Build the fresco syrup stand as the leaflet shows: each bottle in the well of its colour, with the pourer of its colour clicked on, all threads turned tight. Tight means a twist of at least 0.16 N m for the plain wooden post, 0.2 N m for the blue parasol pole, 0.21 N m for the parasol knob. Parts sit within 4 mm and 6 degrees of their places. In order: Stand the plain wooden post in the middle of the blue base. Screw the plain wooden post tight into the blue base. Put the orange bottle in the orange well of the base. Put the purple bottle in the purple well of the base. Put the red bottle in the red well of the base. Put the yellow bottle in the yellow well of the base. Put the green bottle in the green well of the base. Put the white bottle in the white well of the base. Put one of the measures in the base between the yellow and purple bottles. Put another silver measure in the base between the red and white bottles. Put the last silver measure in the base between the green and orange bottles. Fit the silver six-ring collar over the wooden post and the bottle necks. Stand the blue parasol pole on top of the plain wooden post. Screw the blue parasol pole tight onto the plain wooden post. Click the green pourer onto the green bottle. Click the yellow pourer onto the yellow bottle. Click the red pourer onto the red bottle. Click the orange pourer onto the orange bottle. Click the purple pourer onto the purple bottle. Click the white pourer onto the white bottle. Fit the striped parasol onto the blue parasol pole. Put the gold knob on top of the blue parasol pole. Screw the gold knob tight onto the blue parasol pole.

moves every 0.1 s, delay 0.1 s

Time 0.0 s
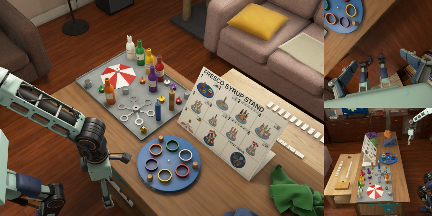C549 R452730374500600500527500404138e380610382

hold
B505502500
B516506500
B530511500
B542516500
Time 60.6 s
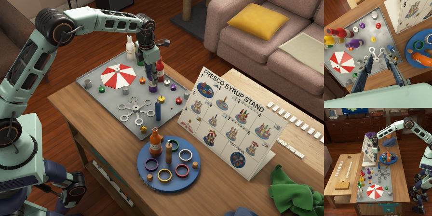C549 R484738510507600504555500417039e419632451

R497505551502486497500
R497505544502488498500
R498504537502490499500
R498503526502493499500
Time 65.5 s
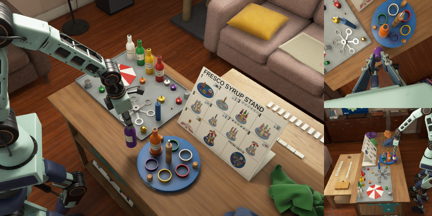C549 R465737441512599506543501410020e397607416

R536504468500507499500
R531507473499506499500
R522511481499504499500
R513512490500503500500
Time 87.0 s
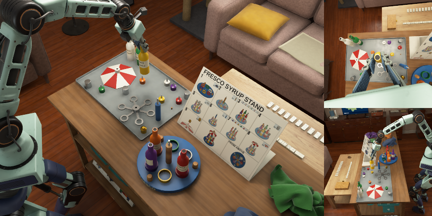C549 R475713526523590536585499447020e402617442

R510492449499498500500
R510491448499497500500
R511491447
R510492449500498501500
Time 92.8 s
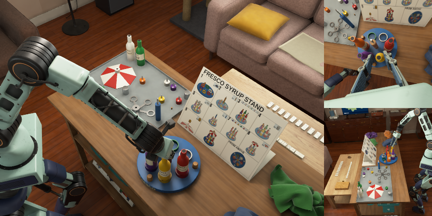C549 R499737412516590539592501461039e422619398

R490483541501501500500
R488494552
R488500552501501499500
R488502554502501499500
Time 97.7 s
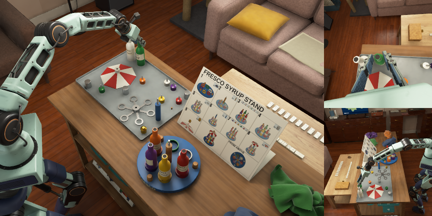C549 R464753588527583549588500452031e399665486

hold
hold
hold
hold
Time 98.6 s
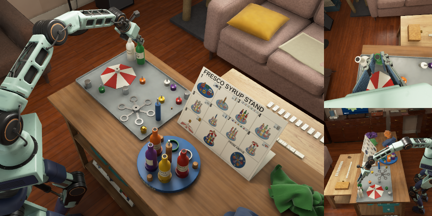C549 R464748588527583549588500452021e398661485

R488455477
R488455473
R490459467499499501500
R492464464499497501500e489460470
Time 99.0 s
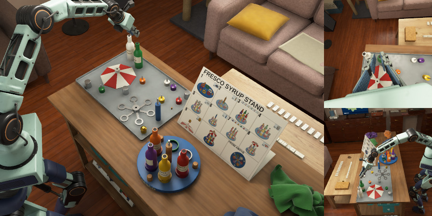C549 R460730578528582550588500452013e392642476

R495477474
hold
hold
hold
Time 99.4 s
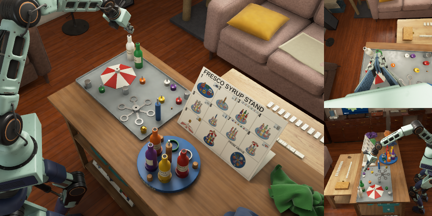C549 R457719567526583550589500454000e389630467

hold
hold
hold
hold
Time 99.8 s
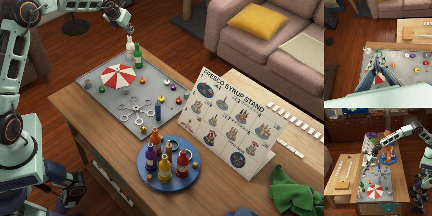C549 R458720568526583550589500454000e389631468

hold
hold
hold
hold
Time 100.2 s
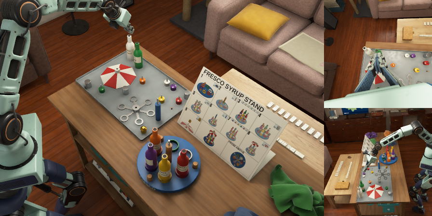C549 R458720568526583549589500454000e389631468

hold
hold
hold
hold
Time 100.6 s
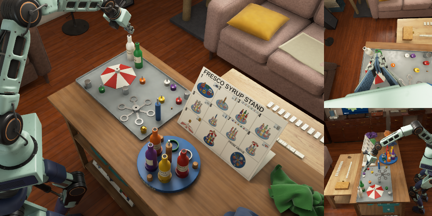C549 R458720568526583550589500454000e389631468

R498509503499501501500
R497519506497501501539
R498529510496501502500
R499532513497502502500
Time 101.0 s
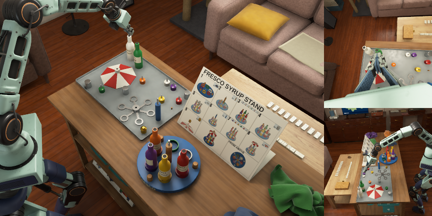C549 R457724569525584548588500453000e389633470

R502531513
R503527512499501501500
R504519509
R503514507
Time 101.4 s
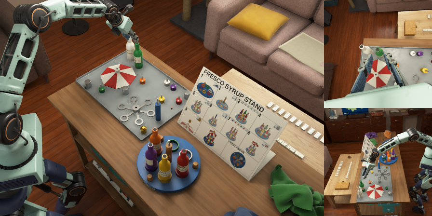C549 R457737574524587544587500451039e392644478

R501507504
hold
hold
hold
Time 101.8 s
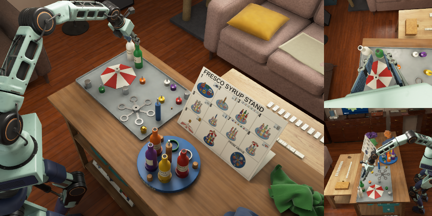C549 R458741576524587544587500451039e393647480

hold
R504511505
R507522510
R508526512
R507521511
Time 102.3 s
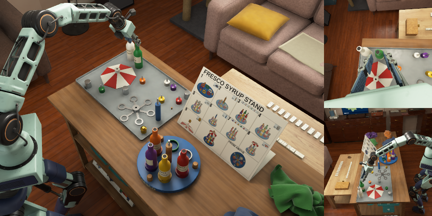C549 R460747579524587544587500451039e396655483

R505516508
R503511506
R502505503
hold
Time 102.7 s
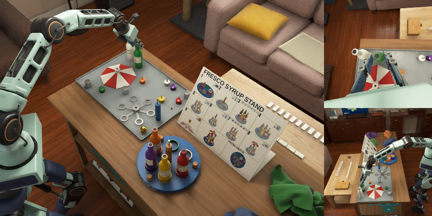C549 R462753582524587544587500451039e398660484

hold
R500500500500499500461
hold
R500500500
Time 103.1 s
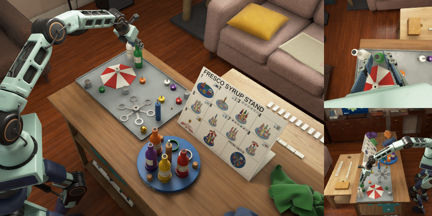C549 R462753583524587544588500452037e398661484

hold
hold
hold
hold
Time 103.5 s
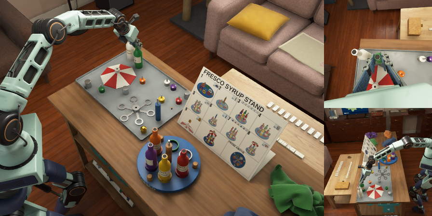C549 R462753583524587544588500452021e398661484

hold
hold
hold
R501499501
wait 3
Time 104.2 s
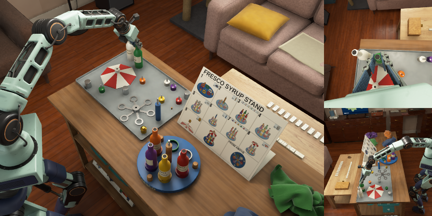C549 R462753583524587544588500452020e399661484

R499489498
R497477495
R493465489
R491459482e483463487
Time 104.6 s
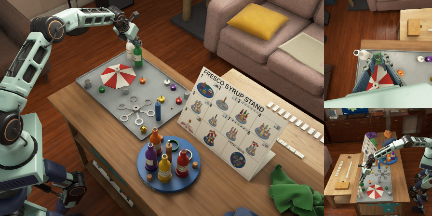C549 R462748582524586544588500452020e398657483

R490456474e482457481
R490460467499499500500
R493466460499497500500
R496473455499496500500
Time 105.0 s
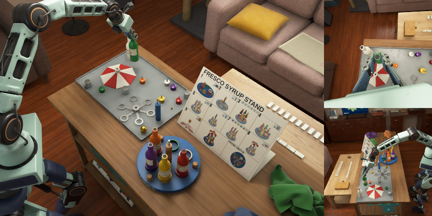C549 R458730571524586545588500453020e391639474

R499482451499495500500
R501489449499495501500
R503497448499494501500
R506501446499494500500
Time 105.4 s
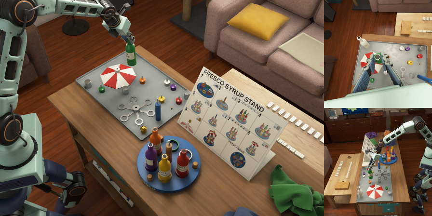C549 R457721547520586546591500460020e392619453

R508504447499494500500
R509506448499493501500
R510507448499493501500e510490472
R512507448499493500500
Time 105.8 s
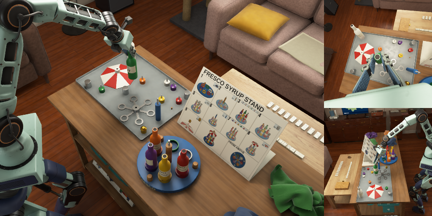C549 R460723527517586548595500468020e396614442

R514507449499493500500
R516507449500493500500
R518507451500493500500
R520506452499493500500
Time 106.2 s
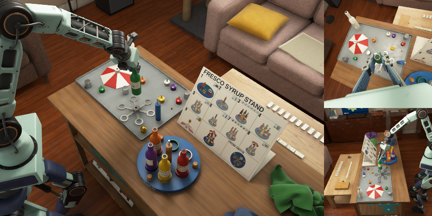C549 R467726501511586549598500479020e402611428

R523507453499492500500
R526508454499492500500
R528508456500493500500e522510492
R530507458500493500500
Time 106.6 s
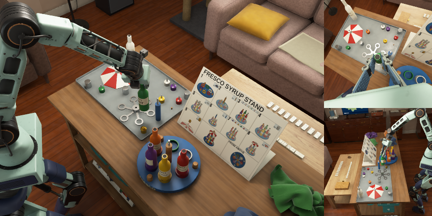C549 R477729483505587550599500489020e409613423

R533507458499492500500
R536508459499492500500
R535510462500493499500
R535511463500493499500
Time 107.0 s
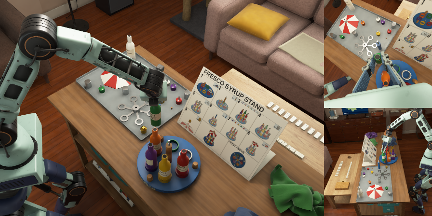C549 R491732465499587550600501501020e421620419

R531512467500494500500
R526515472500495500500
R517516482500497499500
R510514490
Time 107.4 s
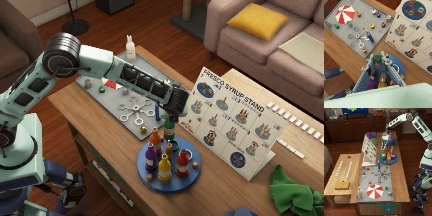C549 R505737451494587550599501511020e434630414

R504508497499499499500
hold
R500500500500500500500
hold
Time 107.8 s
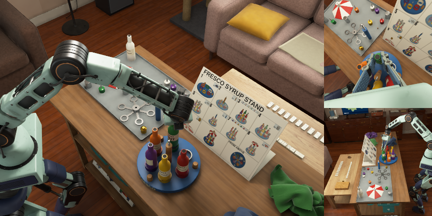C549 R508741448494587549599500513020e437634413

hold
hold
R499502499
R498504498501500501500
